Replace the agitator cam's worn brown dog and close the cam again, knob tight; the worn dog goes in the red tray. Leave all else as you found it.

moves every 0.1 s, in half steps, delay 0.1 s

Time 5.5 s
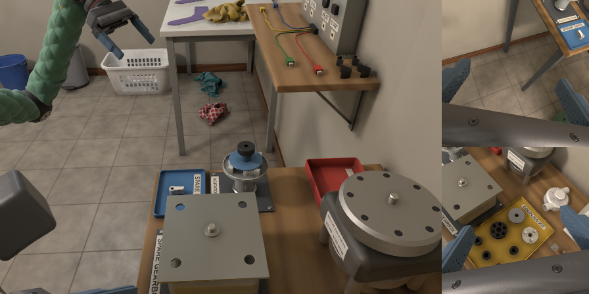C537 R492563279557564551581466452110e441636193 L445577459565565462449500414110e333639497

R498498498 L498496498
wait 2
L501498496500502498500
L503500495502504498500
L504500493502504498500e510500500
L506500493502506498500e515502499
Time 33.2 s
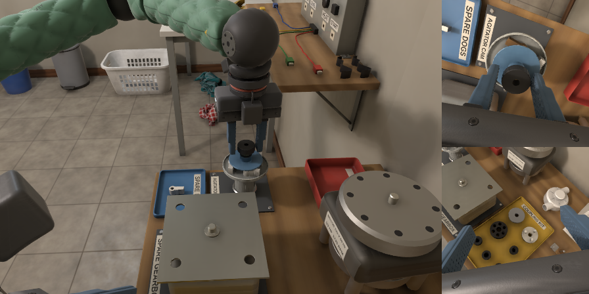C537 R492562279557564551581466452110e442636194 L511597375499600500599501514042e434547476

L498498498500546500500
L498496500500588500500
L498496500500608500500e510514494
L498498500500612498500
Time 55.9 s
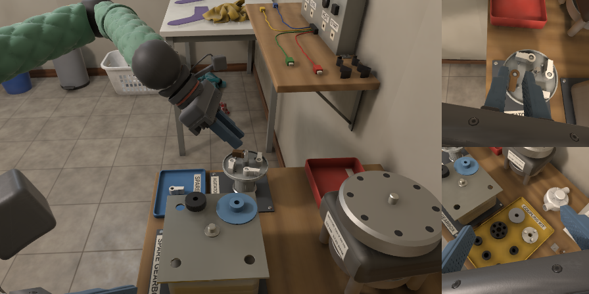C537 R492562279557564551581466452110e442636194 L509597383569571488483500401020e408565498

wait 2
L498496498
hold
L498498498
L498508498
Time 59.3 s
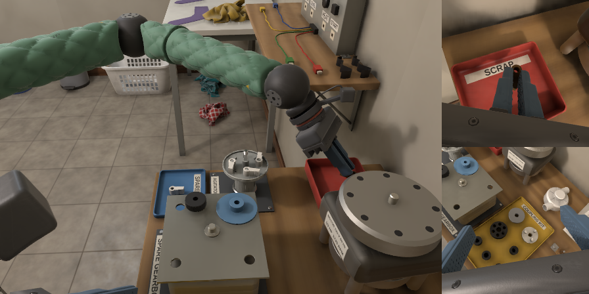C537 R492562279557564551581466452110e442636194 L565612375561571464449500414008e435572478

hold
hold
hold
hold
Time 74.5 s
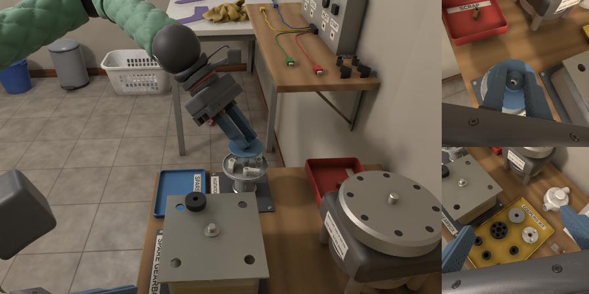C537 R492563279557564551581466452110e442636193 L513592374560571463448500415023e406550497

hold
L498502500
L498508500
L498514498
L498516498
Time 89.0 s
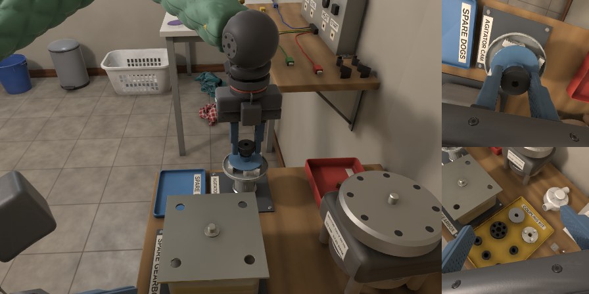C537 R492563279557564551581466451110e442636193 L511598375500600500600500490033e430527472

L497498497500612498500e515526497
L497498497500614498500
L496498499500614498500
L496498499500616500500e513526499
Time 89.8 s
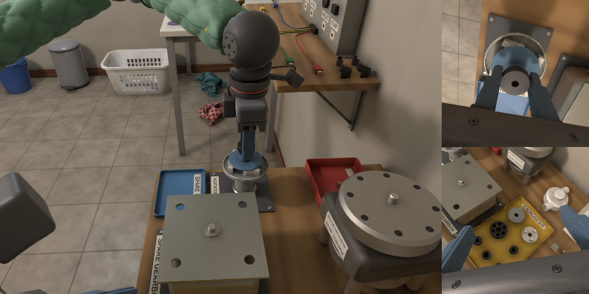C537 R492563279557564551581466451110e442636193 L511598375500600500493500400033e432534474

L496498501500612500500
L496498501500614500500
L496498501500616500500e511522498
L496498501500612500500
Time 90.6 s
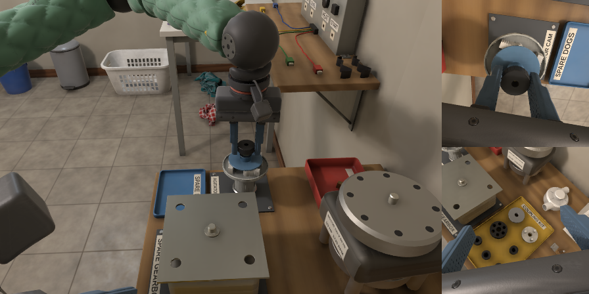C537 R492563279557564551581466451110e442636194 L511598375500600500404500527033e433542475

L498496502500616500500
L498496502500612500500e509520498
L498496502500612500500
L498498502500616500500e509516496
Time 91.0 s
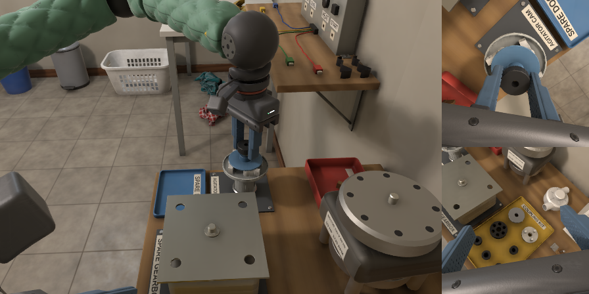C537 R492563279557564551581466451110e442636194 L511598375500600500455500589033e434545476

L498498500500616500500
L498498500500612500500
L498498500500604500500e509518496
L498496500500568500500
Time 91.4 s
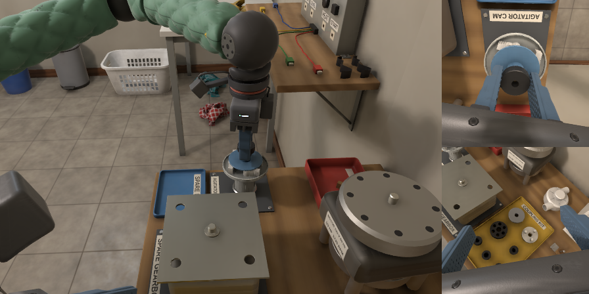C537 R492563279557564551581466452110e442636194 L511598375500600500537500593033e434548476

hold
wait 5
L497494497
hold
hold
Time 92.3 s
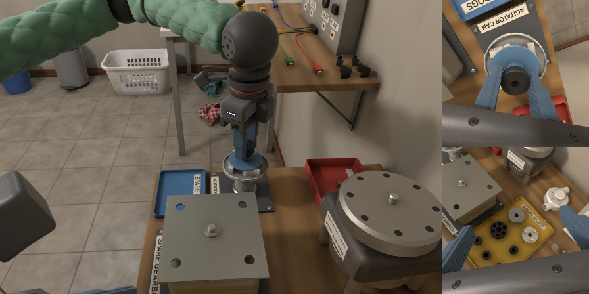C537 R492563279557564551581466452110e442636194 L511598375500600500554500584033e435548476

L497494497498502500510
L497494497498502500509
L497494497500500500500
hold
L498498500500474500500
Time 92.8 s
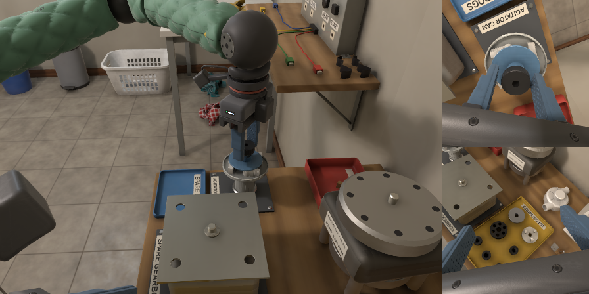C537 R492562279557564551581466451110e442636194 L511597375500600500555500584042e435548476

L498498500500430500500e506494493
L498498500500398500500
L498496500500388500500
L498498500500388500500e506492493
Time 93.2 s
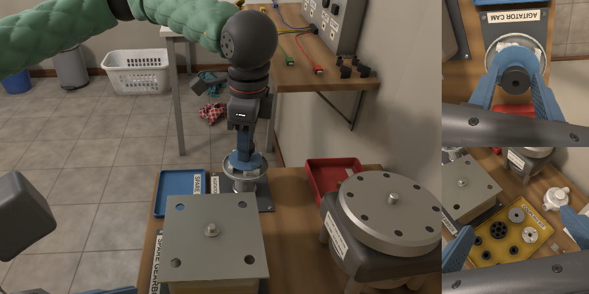C537 R492563279557564551581466451110e442636194 L511598375500600500503500600042e434547476

L498496500498388500500
L498496498498386500500e504486493
L498498500500388500500
L498496500500388500500
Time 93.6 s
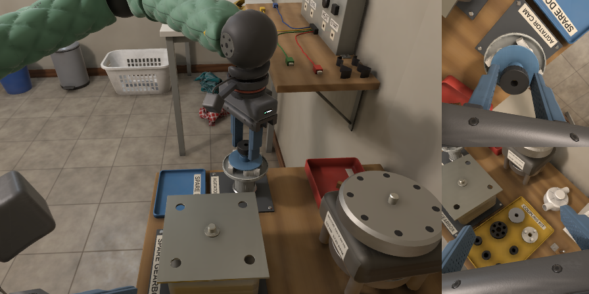C537 R492563279557564551581466451110e442636194 L511598375500600499429501570042e433543476

L498496500500388500500e506490491
L498496498500388500500
L498496498500386500500
L496498499500388500500e506490491
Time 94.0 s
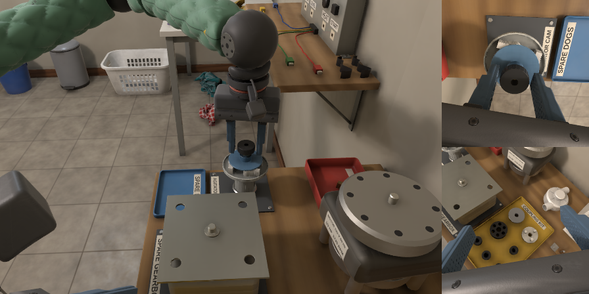C537 R492563279557564551581466451110e442636194 L511597375500600500400500494042e433541475

L498496500498388500500
L498496500498390500500e504486491
L498498500500388500500
L498496498500388500500
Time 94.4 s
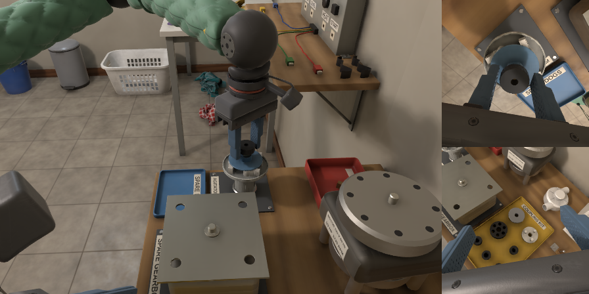C537 R492563279557564551581466451110e442636194 L511598375500600499437500423042e432537475

L498498500500386500500e506486489
L498496500500388500500
L496496499500388500500e507482485
L496498499500386502500
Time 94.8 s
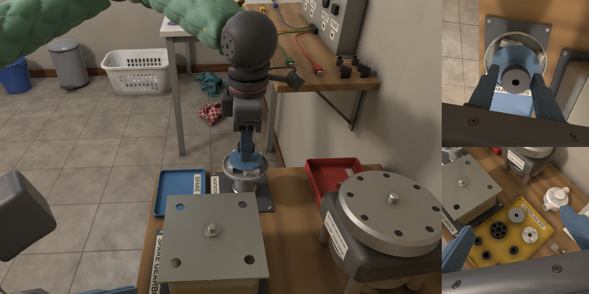C537 R492563279557564551581466451110e442636194 L511597375501600500515500401042e431533474

L498496500500386500500
L498496500500388500500e505480487
L498498498500388500500
L498496498500388500500
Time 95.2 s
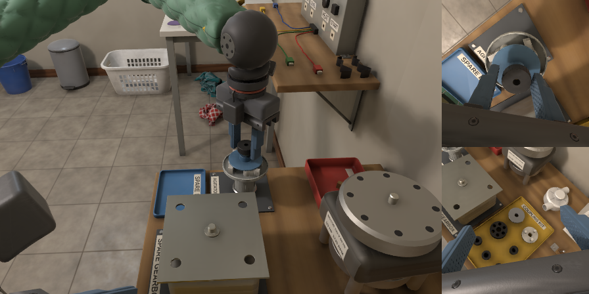C537 R492563279557564551581466451110e442636194 L511598375500600500584500445042e431528473

L498496500500388500500e507484485
L498496500500412500500
L498496500500456500500
L498498500500488500500
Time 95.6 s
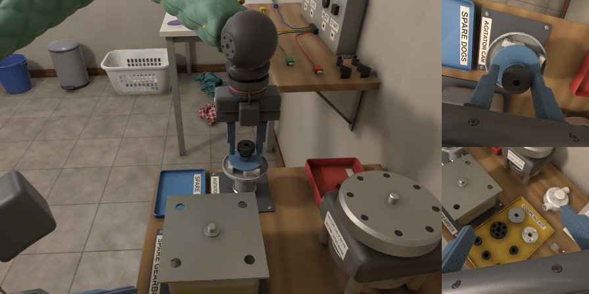C537 R492562279557564551581466451110e442636193 L511597375500600500599500511042e430525472

hold
L498496500500500500460
L498496500500502500460
L498498500500500500460
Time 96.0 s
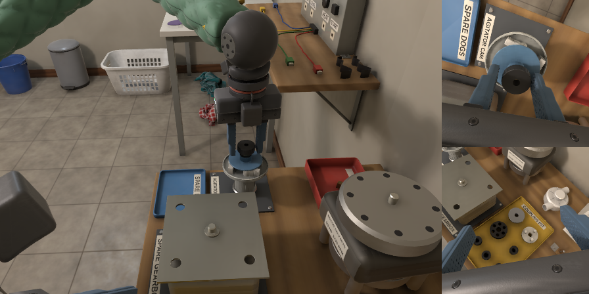C537 R492563279557564551581466451110e442636193 L511597375500600500599500513040e430525472

L494498499500500500467
hold
hold
L496498499500526500500
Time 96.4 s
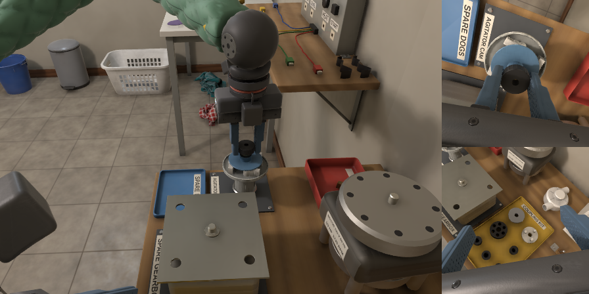C537 R492563279557564551581466451110e442636193 L511597375501600500599499513033e430525472

L496498499500570500500
L496498499500600500500e513524499
L496498499500612500500
L496498499500612500500
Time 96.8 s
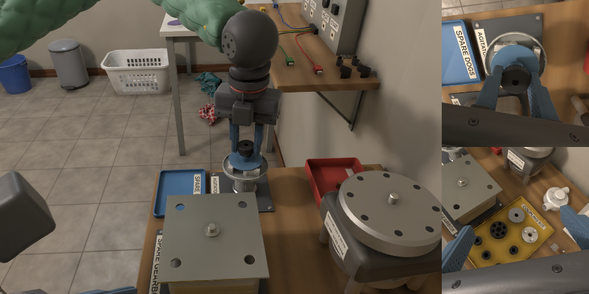C537 R492563279557564551581466451110e442636194 L511597375500600500588500452033e431529473

L496498499500616500500e515524497
L496498499500614500500
L496498499500616498500
L496498499500614498500e513526497
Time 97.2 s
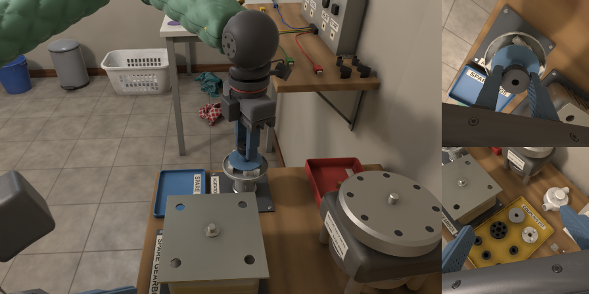C537 R492563279557564551581466451110e442636193 L511597375500600500523500403033e432533474

L496498499500614500500
L496498499500616500500e513522495
L496498499500616500500
L496498499500616500500e511522498
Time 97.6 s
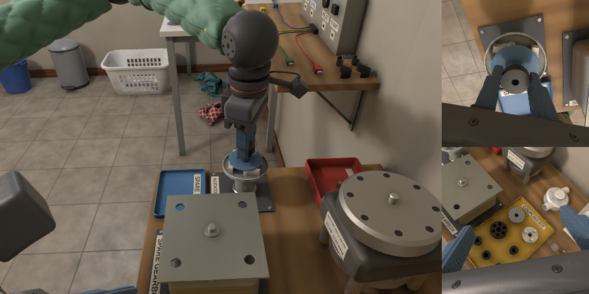C537 R492562279557564551581466451110e442636194 L511598375500600500443500418032e432537475

L496498499500614500500
L496498499500614498500e511518494
L496498499500616498500
L496498499500614498500
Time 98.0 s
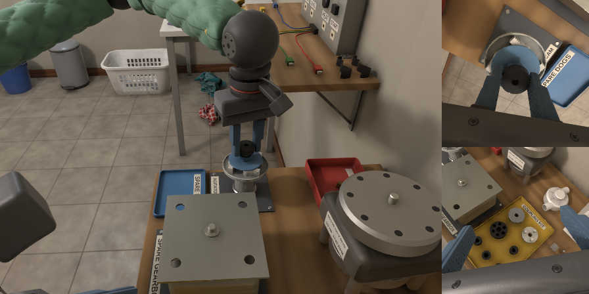C537 R492563279557564551581466451110e442636194 L511598375500600500401500487032e433540475

L496498499500614498500e511522496
L495498497500616498500
L495498497500614498500e511518494
L494498499500614500500
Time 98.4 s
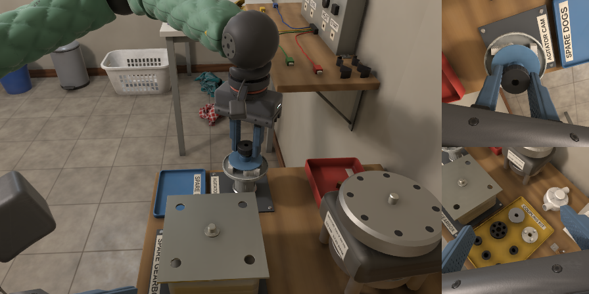C537 R492563279557564551581466452110e442636194 L511598375500600500424500565032e434543476

L494498499500614500500e509518496
L494498499500616500500
L494498499500614500500
L494498499500616500500e512516492
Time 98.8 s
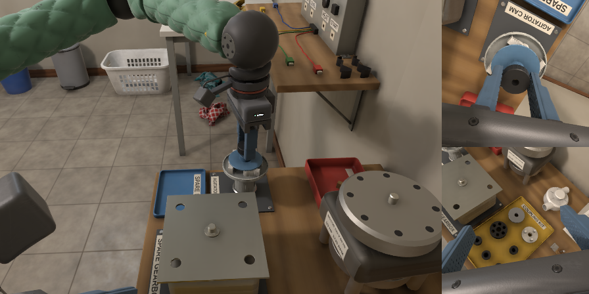C537 R492563279557564551581466451110e442636194 L511598375500600500496500600032e434547476

L494498499500616500500
L494498499500590500500
L494498499500546500500
hold
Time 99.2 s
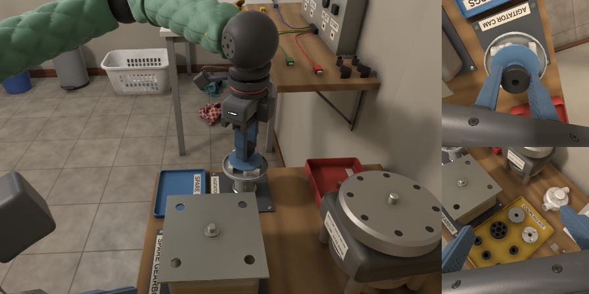C537 R492563279557564551581466451110e442636194 L511598375500600500554500584032e434549476

hold
L494498499500502500510
hold
hold
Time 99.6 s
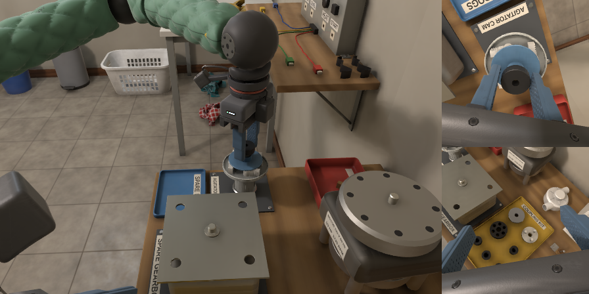C537 R492562279557564551581466452110e442636194 L511598375500600500555500583042e434549476

hold
L500498498500492500500
L500496498500454500500e508492490
L498496500500412500500
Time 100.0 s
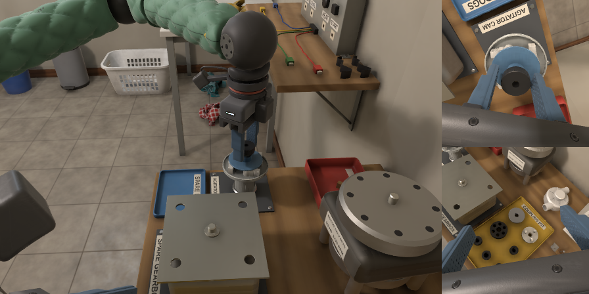C537 R492563279557564551581466452110e442636194 L511598375500600499543500590042e434548476

L496496499500392500500
L496498499500390500500e508492490
L498496498500388500500
L498496498500386500500e506488491
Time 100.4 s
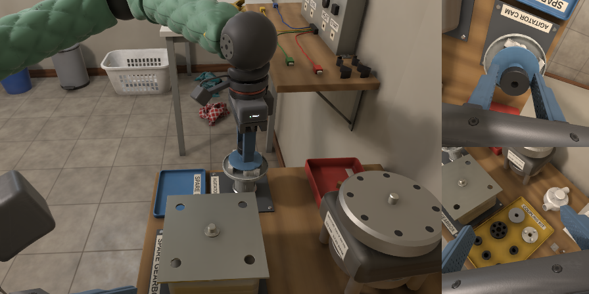C537 R492562279557564551581466451110e442636194 L511598375501600500464500593042e434545476

L498498500500388500500
L498496500500388500500e506490491
L498496500498388500500
L498496500498390500500e504488493
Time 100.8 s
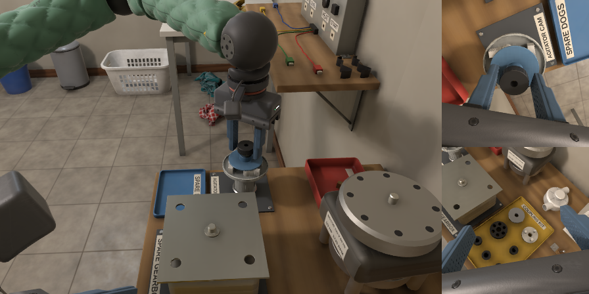C537 R492563279557564551581466451110e442636194 L511598375500600500407500536042e433542476

L498498500500388500500
L498496498500386500500
L498496498500388500500e506490491
L498496500500388500500
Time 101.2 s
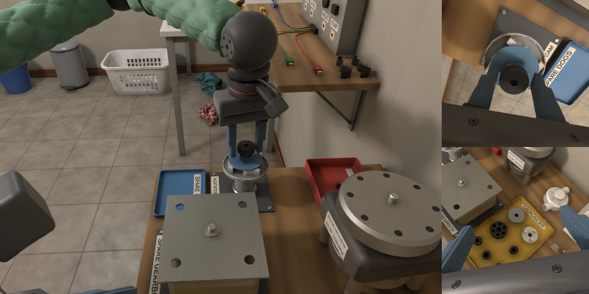C537 R492563279557564551581466451110e442636194 L511598375500600500411500455042e433539475

L498498500500386500500e506488491
L498496500500386500500
L498496500500388500500e506488489
L498498500500388500500
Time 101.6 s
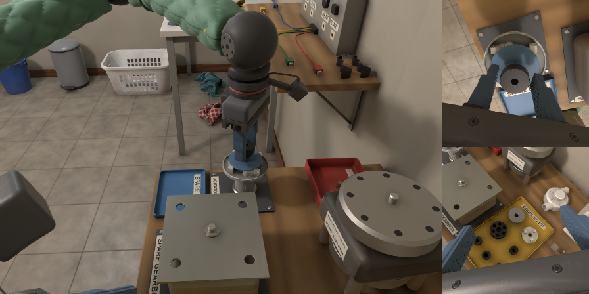C537 R492563279557564551581466451110e442636193 L511598375500600500473500404042e432536474

L498496500500386500500e505484489
L498496500500388500500
L497496497500388500500e504484491
L498498498500386500500
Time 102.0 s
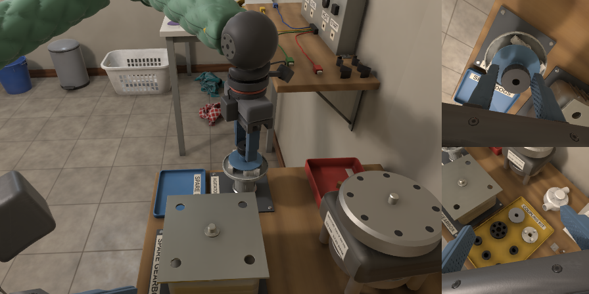C537 R492563279557564551581466451110e442636194 L511598375500600500554500416042e431532474

L498496500500388500500e505480487
L498498500500388500500
L498494498500386500500
L498496498500394500500e507484485
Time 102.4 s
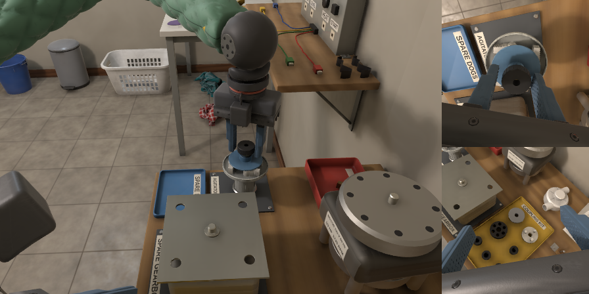C537 R492563279557564551581466451110e442636194 L511598375500600500598500483042e431527472

L498496500500432500500
hold
L498498502500496500500
L498498500500500500460
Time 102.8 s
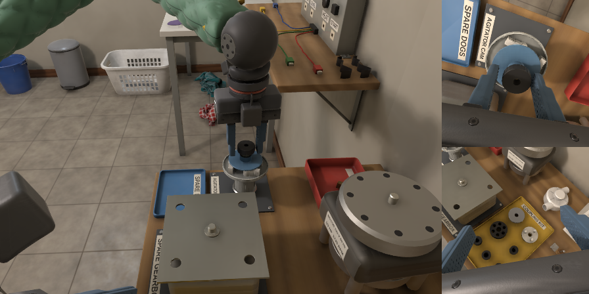C537 R492563279557564551581466451110e442636194 L511598375500600500599500513042e430525472

L498498500500500500460
L496498499500500500465
hold
L494498499500508500500
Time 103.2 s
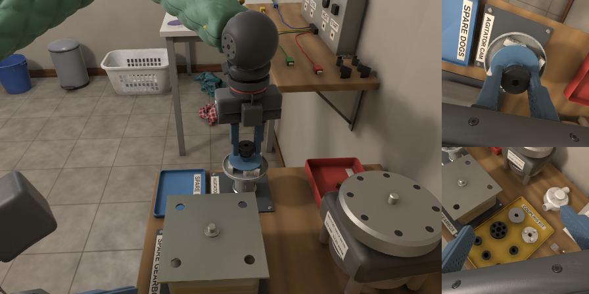C537 R492563279557564551581466451110e442636194 L511598375500600500599500513032e430525472

L496498499500548500500
L496498499500590500500e513522499
L496498499500608500500
L496498499500612500500
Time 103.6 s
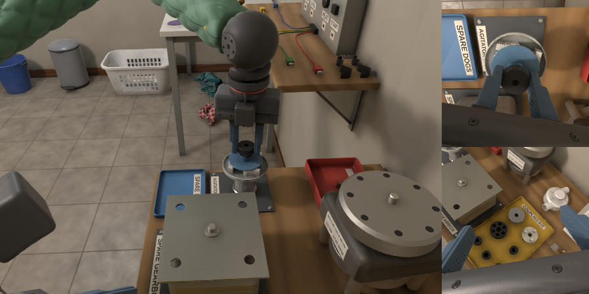C537 R492562279557564551581466451110e442636193 L511598375500600500592500460032e431528473

L496498499500612500500e513524499
L496498499500614500500
L496498499500614498500
L496498499500616498500e513524497
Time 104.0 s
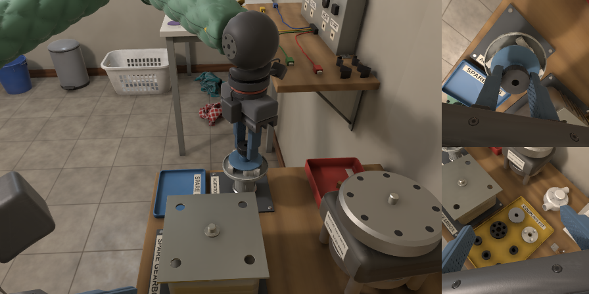C537 R492563279557564551581466451110e442636194 L511598375500600500533500406032e432533474

L494498499500616500500
L494498499500614500500
L496498499500614500500e513524497
L496498499500616500500
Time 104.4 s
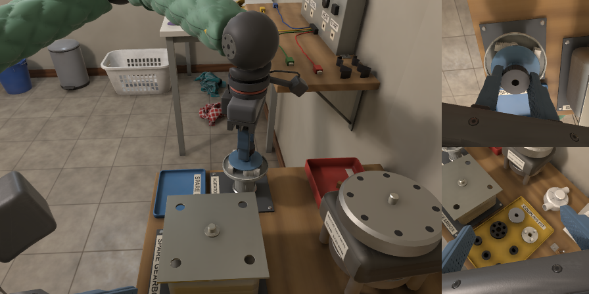C537 R492563279557564551581466452110e442636194 L511598375500600500453500412032e432537475

L496498499500616500500e511520496
L496498499500614500500
L496498499500616500500
L496498499500616500500e511520496
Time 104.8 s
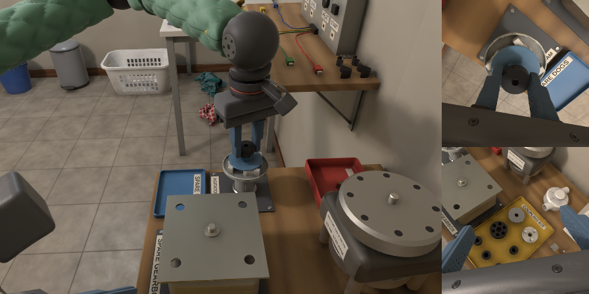C537 R492563279557564551581466451110e442636194 L511598375500600500403500477032e433541475

L494498499500614498500
L494498499500616498500
L494498499500616500500e511520494
L496498499500616500500
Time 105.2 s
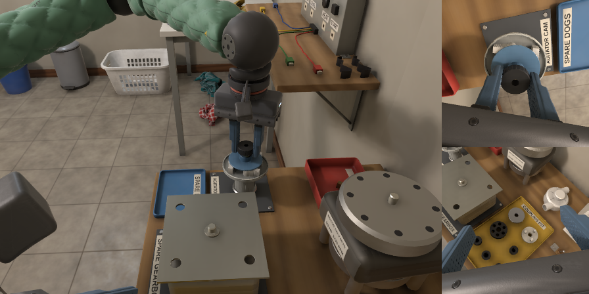C537 R492563279557564551581466451110e442636193 L511598375500600500418500557032e434544476

L496498499500614500500e509516496
L496498499500616500500
L494498499500616500500
L494498499500614500500e509516496
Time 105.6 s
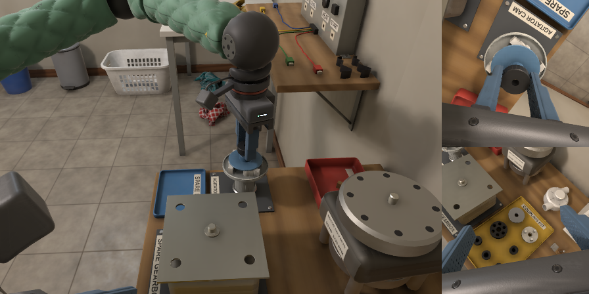C537 R492563279557564551581466451110e442636194 L511598375500600500486500599032e434547476

L494498499500616500500
L494498499500606500500
L494498499498570500500
hold
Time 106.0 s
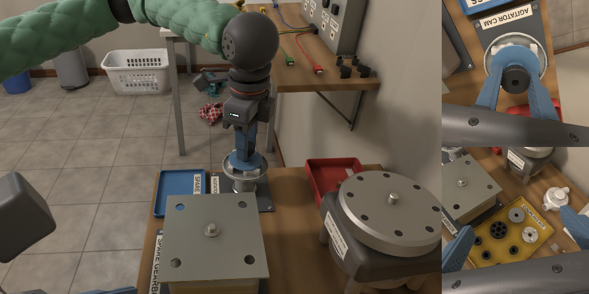C537 R492563279557564551581466451110e442636194 L511598375500600500554500584032e435549476

L494498499500506500500
hold
L494498499500500500510
hold
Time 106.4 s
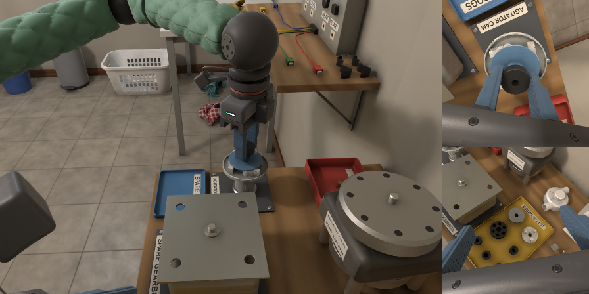C537 R492563279557564551581466451110e442636194 L511598375500600500555500583040e435549476

hold
hold
L500496498500494500500e508498492
L500496498500456500500e506492493
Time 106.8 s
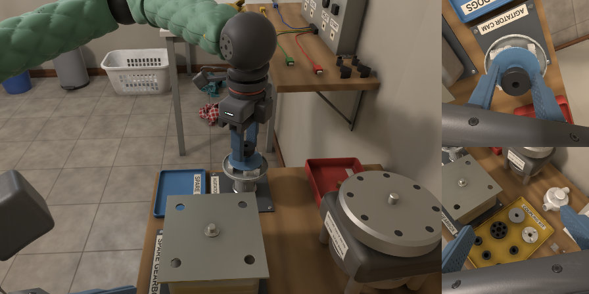C537 R492563279557564551581466452110e442636194 L511598375500600500554500584042e434549476

L498496498500414500500
L498496500500392500500
L498498500500388500500e506492493
L498498500500390500500
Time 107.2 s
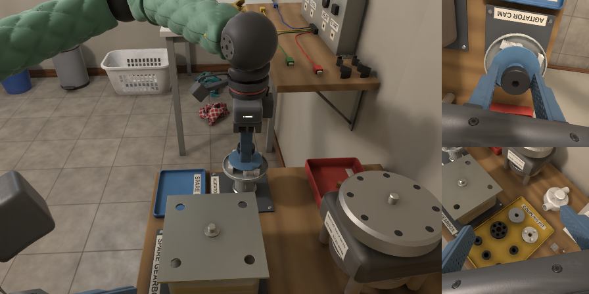C537 R492563279557564551581466451110e442636194 L511598375500600500484500599042e434546476

L497496497500390500500e506488491
L498496500498388500500
L498496500498390500500
L498498500500388500500e506490491
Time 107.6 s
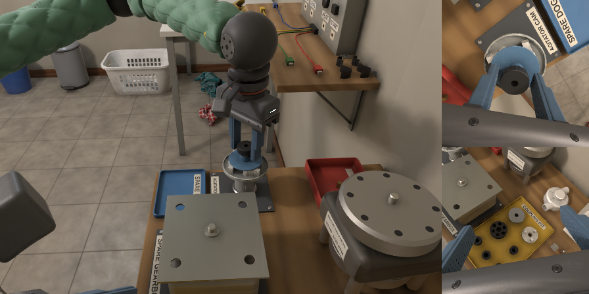C537 R492563279557564551581466451110e442636194 L511598375500600499417501556042e433544476

L498498498500388500500
L498494498500388500500e506486489
L498496500500390500500
L498496500500388500500e506488491
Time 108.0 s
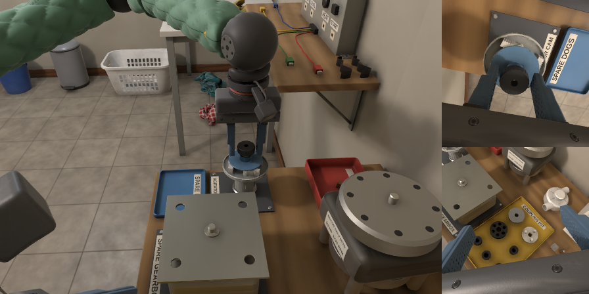C537 R492563279557564551581466451110e442636194 L511598375500600500403500476042e433540475

L496498499500388500500
L496498499500388500500e506488489
L498496500500390500500
L500494500500390500500e504486491
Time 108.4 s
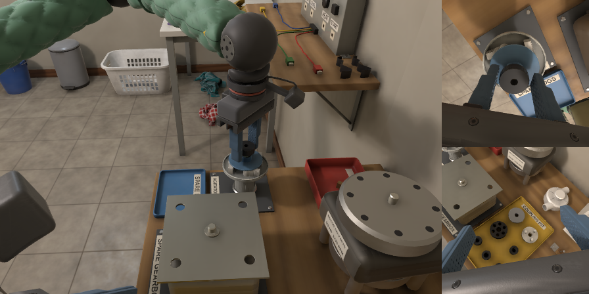C537 R492563279557564551581466451110e442636194 L511598375500600500452500412042e432537475

L498496500500388500500
L498498500500388500500
L498498498500386500500e506486489
L498496498500386500500
